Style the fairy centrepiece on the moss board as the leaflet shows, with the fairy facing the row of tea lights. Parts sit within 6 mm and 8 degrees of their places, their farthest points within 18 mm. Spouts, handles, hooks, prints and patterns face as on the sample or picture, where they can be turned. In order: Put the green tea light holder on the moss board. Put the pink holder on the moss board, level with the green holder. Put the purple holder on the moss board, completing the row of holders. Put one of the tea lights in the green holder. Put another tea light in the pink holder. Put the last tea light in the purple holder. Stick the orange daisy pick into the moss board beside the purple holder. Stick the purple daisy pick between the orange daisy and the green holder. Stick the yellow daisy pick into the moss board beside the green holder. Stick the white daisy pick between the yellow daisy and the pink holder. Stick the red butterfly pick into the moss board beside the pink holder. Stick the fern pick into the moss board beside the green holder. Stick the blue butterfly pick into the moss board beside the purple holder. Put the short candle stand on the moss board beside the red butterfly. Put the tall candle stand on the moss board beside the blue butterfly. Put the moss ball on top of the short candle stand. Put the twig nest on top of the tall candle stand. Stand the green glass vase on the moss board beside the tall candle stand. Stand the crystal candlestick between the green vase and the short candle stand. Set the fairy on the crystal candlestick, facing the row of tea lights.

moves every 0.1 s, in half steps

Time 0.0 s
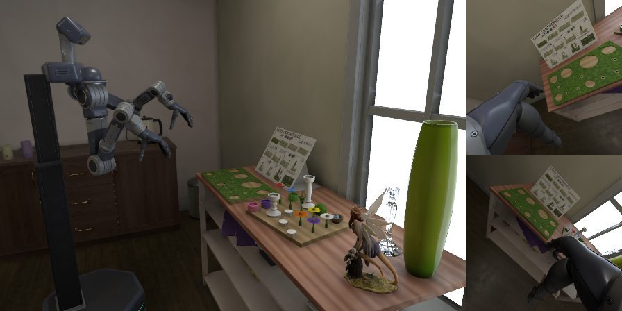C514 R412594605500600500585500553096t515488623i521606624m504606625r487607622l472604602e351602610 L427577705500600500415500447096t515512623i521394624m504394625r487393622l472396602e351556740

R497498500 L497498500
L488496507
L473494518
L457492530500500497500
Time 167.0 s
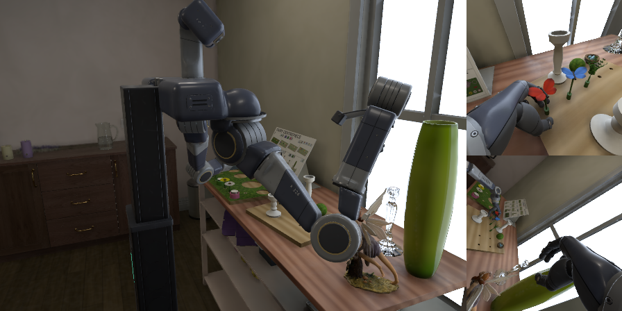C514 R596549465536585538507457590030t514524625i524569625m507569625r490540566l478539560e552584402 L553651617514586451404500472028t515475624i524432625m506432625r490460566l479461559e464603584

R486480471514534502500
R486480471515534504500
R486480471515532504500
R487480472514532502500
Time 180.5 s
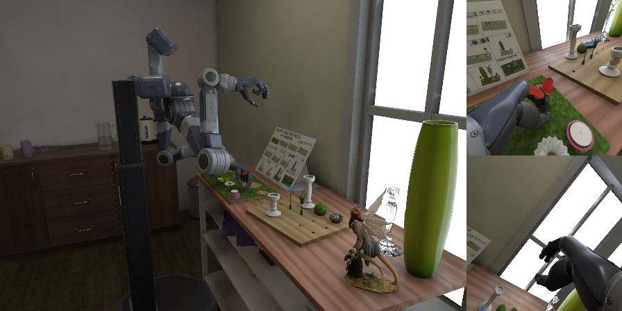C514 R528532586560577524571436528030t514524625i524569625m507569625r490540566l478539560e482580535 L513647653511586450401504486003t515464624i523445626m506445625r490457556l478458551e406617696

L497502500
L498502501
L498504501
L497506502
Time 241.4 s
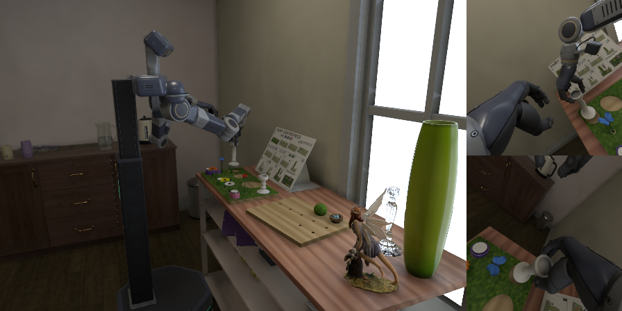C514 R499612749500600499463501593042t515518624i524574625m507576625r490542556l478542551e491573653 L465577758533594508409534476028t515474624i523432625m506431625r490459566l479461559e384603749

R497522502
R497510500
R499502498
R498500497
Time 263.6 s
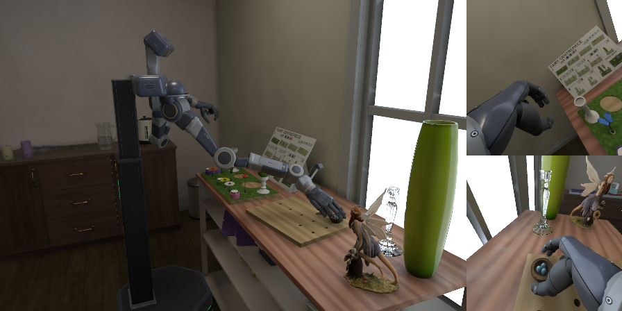C514 R604649568557582508529489405068t515505624i524588626m506588625r490540566l479539560e490594594 L465577758533594509409534476028t515474624i523432625m506431625r490459566l479461559e384603749

R497512500
R497506500
hold
R498496501
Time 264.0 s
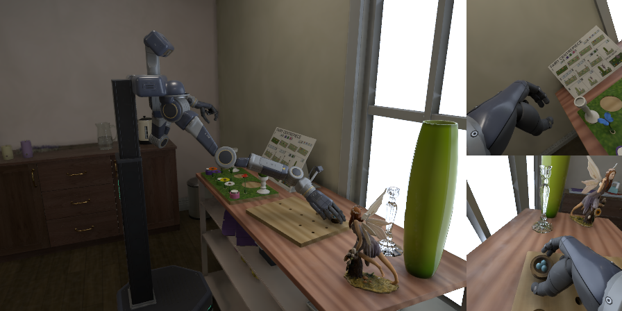C514 R604651568557582508529489405068t515505624i524588626m506588625r490540566l479539560e491593594 L465577758533594509409534476028t515474624i523432625m506431625r490459566l479461559e384603749

hold
hold
hold
Rt500509500i500492500m500492500
Rt500513500i500489500m500488500
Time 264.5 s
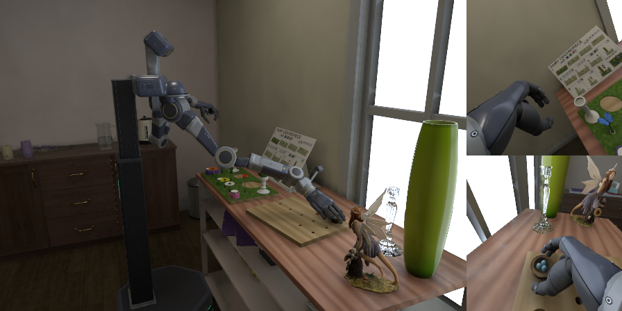C514 R604651568557582508529489405061t515509624i524585626m506585625r490540566l479539560e491593594 L465577758533594509409534476028t515474624i523432625m506431625r490459566l479461559e384603749

Rt500512500i500489500m500488500
Rt500501500i499500500m500499500
Rt501504500i499500500m500500499r500500499l500500499
Rt501508499i499498499m500498499r500500497l500500497
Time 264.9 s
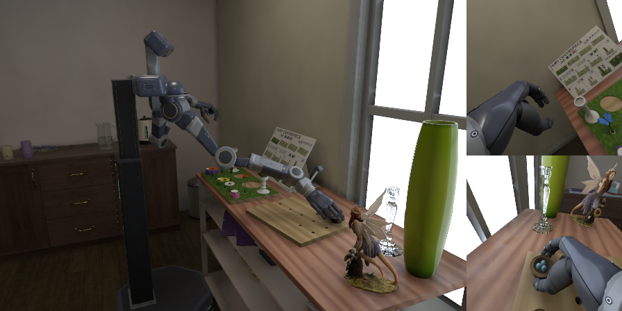C514 R604650568557582508529489405051t515514624i523580626m506580625r490540565l479539559e491593594 L465577758533594509409534476028t515474624i523432625m506431625r490459566l479461559e384603749

R497492500l501500497
R497482500t500508499i500495499m500495499r500500497
R497470500i500495500m500494500r500500497l501501497
R496460501e490506487
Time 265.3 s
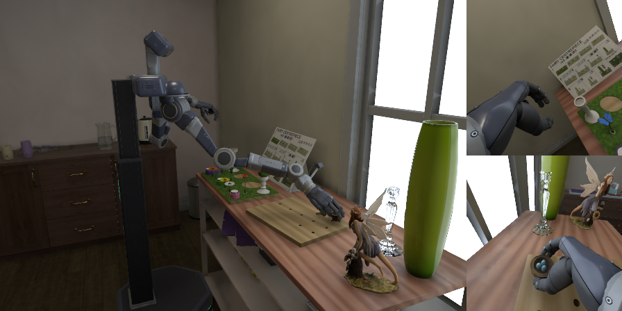C514 R604646568557582508529489405049t515515624i524579625m506579625r490540562l479539556e489594594 L465577758533594509409534476028t515474624i523432625m506431625r490459566l479461559e384603749

R495446504r500500497e489506488
R493430508t500508499r500500497l500500498
R487418520500498500500
R478412531500494500500m500496499r500501497l500500498
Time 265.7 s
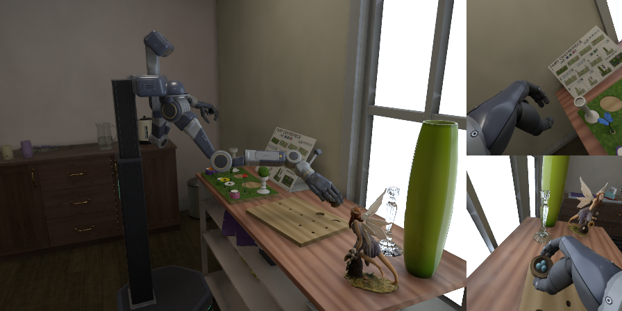C514 R602630571557582508530489405049t515515624i524579625m506578626r490540559l479540553e486597592 L465577758533594509409534476028t515474624i523432625m506431625r490459566l479461559e384603749

R469414546500490500500
R460428563500484500500
R454444575500476500500r499501499l500501499e466526501
R451458582500470500500
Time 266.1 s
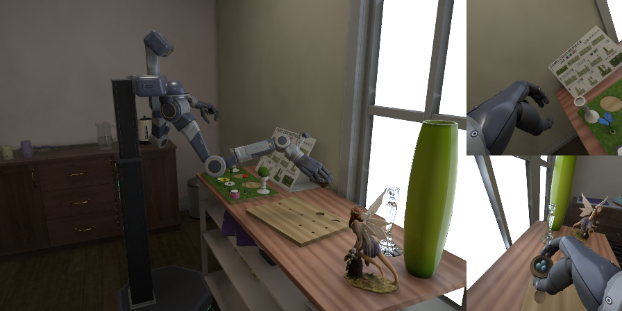C514 R593616586555582516543489411049t515515624i524579625m506579625r490541557l479540552e480602593 L465577758533594509409534476028t515474624i523432625m506431625r490459566l479461559e384603749

R449470586500466500500
R448480587500464500500r500502499l500501499
R448486587500462500500
R449490588500462500500
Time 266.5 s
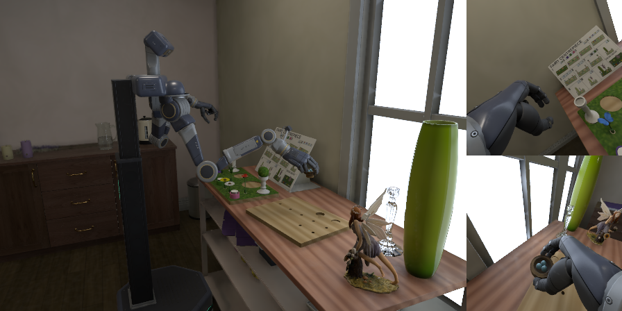C514 R581611606549582530566488426049t515515624i524579625m506579625r490543556l478542551e471608595 L465577758533594509409534476028t515474624i523432625m506431625r490459566l479461559e384603749

R449490586502462499500e467516502
R449490586500462500500
R449490586501462502500
R449490588501462502500
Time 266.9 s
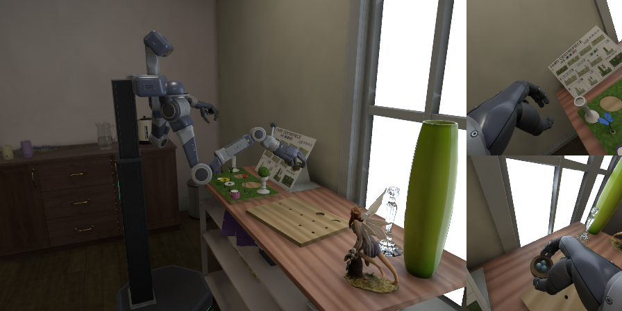C514 R570609625538582543584489447049t515515624i524579625m506579625r490543556l478542551e464611596 L465577758533594509409534476028t515474624i523432625m506431625r490459566l479461559e384603749

R449490588500464500500
R449490588500464500500
R448490587500462500500e494502499
R449488586500462500500
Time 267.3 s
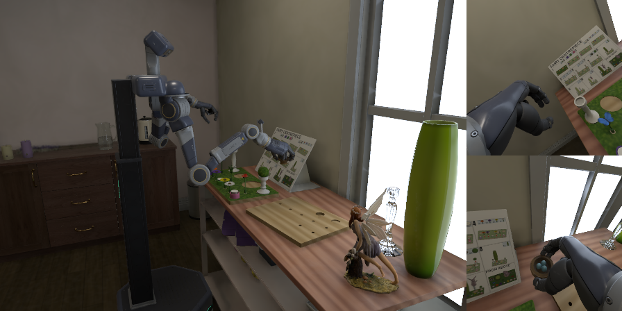C514 R558607646525582551596488473049t515515624i524579625m506579625r490543556l478542551e461613598 L465577758533594509409534476028t515474624i523432625m506431625r490459566l479461559e384603749

R451488584501464502500
R450488587503464500500
R460492567502472499500
R480496530500486500500
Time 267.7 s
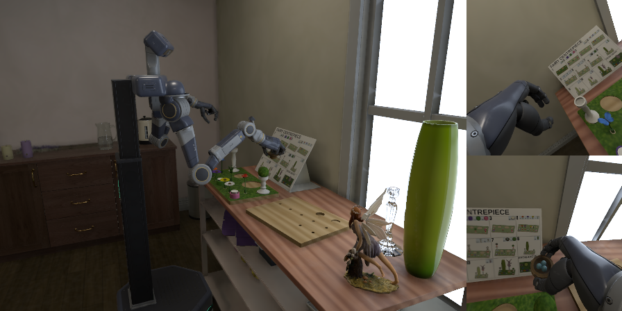C514 R549606662512582556599488495049t515515624i524579625m506579625r490543556l478542551e462613599 L465577758533594509409534476028t515474624i523432625m506431625r490459566l479461559e384603749

hold
hold
hold
hold
R500498497
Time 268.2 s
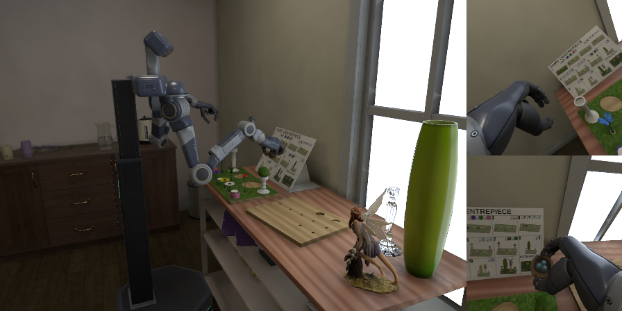C514 R549605662512582556599489496049t515515624i524579625m506579625r490543556l478542551e462612599 L465577758533594509409534476028t515474624i523432625m506431625r490459566l479461559e384603749

hold
R500500497
hold
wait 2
R479492538500484500500
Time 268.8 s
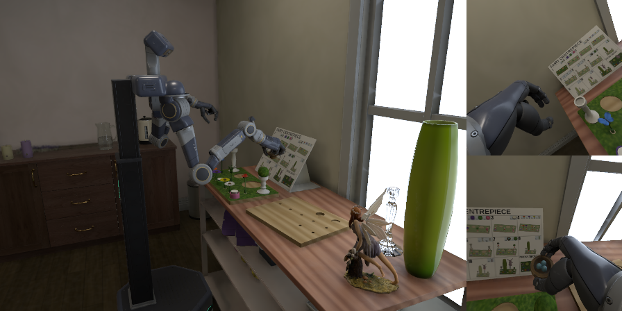C514 R549605662511582556599489497049t515515624i524579625m506579625r490543556l478542551e463612599 L465577758533594509409534476028t515474624i523432625m506431625r490459566l479461559e384603749

R459486578500468500500
R451486592500464500500e534486502
R450488590500464500500
R449490588500464500500
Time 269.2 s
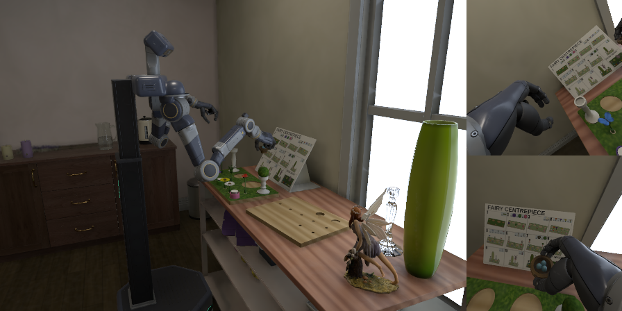C514 R537603683495582556596489525049t515515624i524579625m506579625r490543556l478542551e469610600 L465577758533594509409534476028t515474624i523432625m506431625r490459566l479461559e384603749

R449488588501462502500
R449488588503462500500
R449488588502464499500
R449488588500464500500e548470527
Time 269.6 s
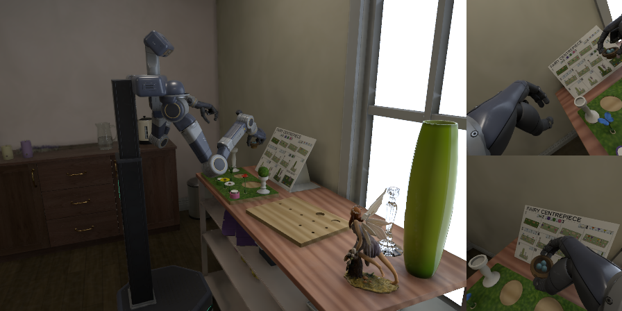C514 R526601703479582553586489551049t515515624i524579625m506579625r490543556l478542551e478605605 L465577758533594509409534476028t515474624i523432625m506431625r490459566l479461559e384603749

R449488588500464500500e550466533
R450488587502464499500e544466542
R449490588502464499500e540466550
R450490590500466500500e536464558
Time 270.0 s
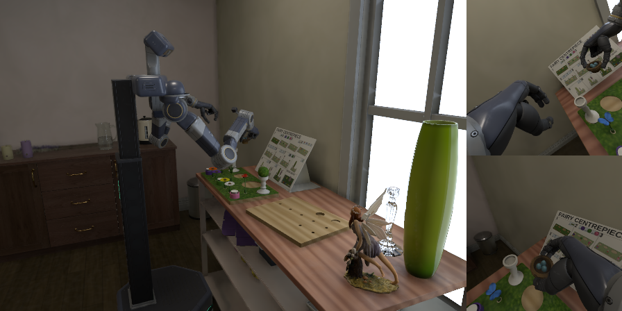C514 R514599723465582545568489572049t515515624i524579625m506579625r490543556l478542551e488598614 L465577758533594509409534476028t515474624i523432625m506431625r490459566l479461559e384603749

R448494591501468502500e528462564
R448500591503474500500e516468565
R448510587502482499500e506474565
R456524571502488499500t502509500m500495499
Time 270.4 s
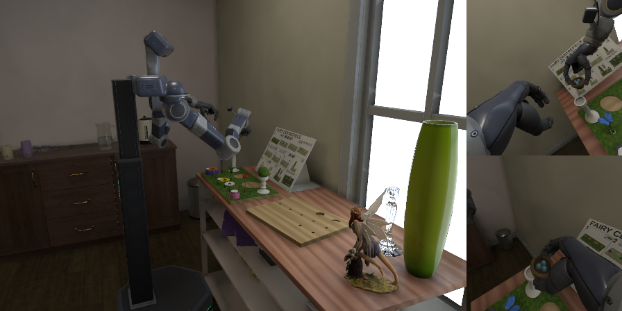C514 R502600743458582538554489584049t515515624i524579625m506579625r490543556l478542551e492590628 L465577758533594509409534476028t515474624i523432625m506431625r490459566l479461559e384603749

R467534552502494499500
R481538532500498500500
R491534514
R495522504t500509499
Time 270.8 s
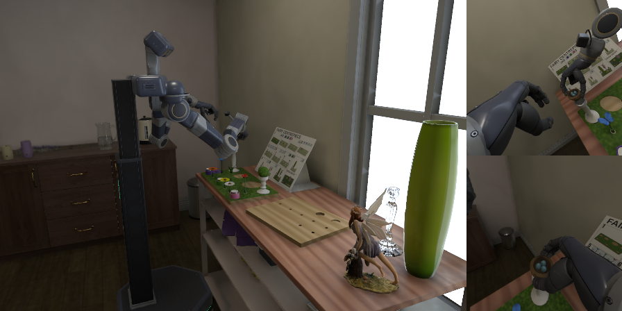C514 R499608749457582537552489585049t516515625i524579625m506578625r490543556l478542551e490590634 L465577758533594509409534476028t515474624i523432625m506431625r490459566l479461559e384603749

R497512500
hold
R498500497
hold
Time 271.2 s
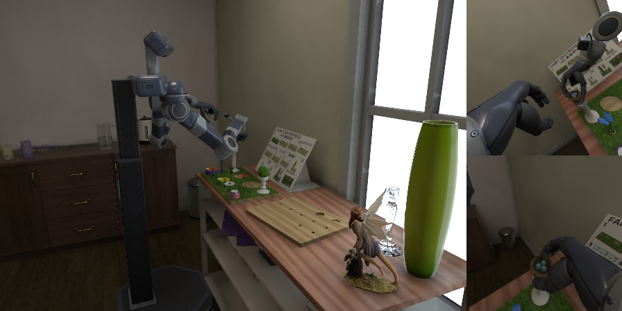C514 R498609750457582537552489585049t516515625i524579625m506578625r490543556l478542551e489591634 L465577758533594509409534476028t515474624i523432625m506431625r490459566l479461559e384603749

hold
hold
R501506494500498500500
R501514494500496500500t499509499
R501518494
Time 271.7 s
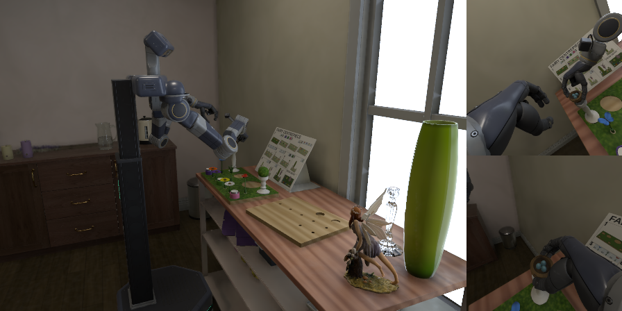C514 R499611749456582536551489585049t515515625i524579625m506578625r490543556l478542551e489591634 L465577758533594509409534476028t515474624i523432625m506431625r490459566l479461559e384603749

R499518496
R499518496
R498516497
R499514498
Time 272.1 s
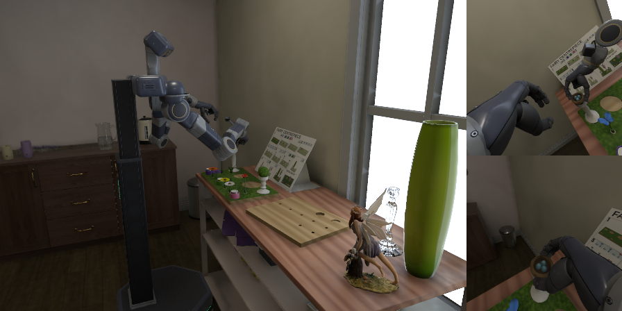C514 R499615749456582536551489586049t515515625i524579625m506578625r490543556l478542551e488593634 L465577758533594509409534476028t515474624i523432625m506431625r490459566l479461559e384603749

R499510498
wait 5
Rt500504500i500498500m500498500
Rt499500500i500499500m500499500
Rt500498500i500502500m500502500
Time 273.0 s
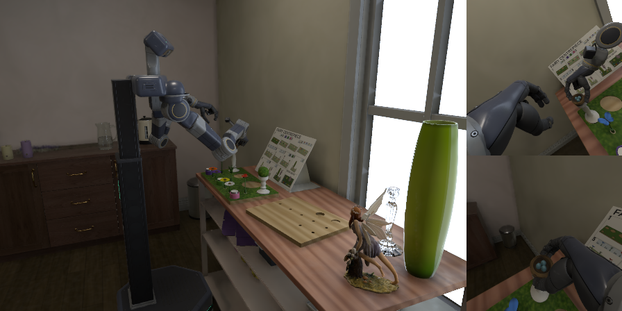C514 R499616749456582536551489586050t515514625i524579626m506579626r490543556l478542551e487593634 L465577758533594509409534476028t515474624i523432625m506431625r490459566l479461559e384603749

Rt500497500i500503500m500503500
Rt500497500i500504500m500504500
Rt500492500i500508500m500508500r500499502l500499501
Ri500506500r500497503l501497503
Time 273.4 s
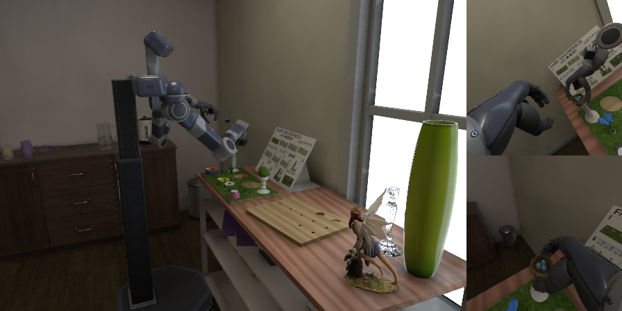C514 R499617749456582536551489586058t515510625i524584626m506583625r490543556l478541551e487593634 L465577758533594509409534476028t515474624i523432625m506431625r490459566l479461559e384603749

Rr500498506l501498505
Rr500499504
Rr500500503
R498490497t500500499r500500502l500501503
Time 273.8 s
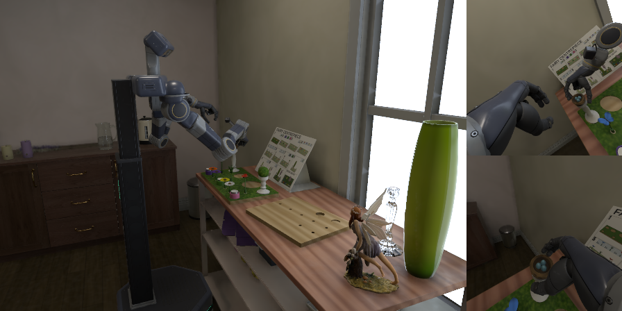C514 R499616749456582536551489586068t515505625i524587626m506588625r490541561l479539556e487593634 L465577758533594509409534476028t515474624i523432625m506431625r490459566l479461559e384603749

R498478497r500500502
R502462493r500500502l500500503
R505448486r500500502
R516438468505504504500r500500502e517490480
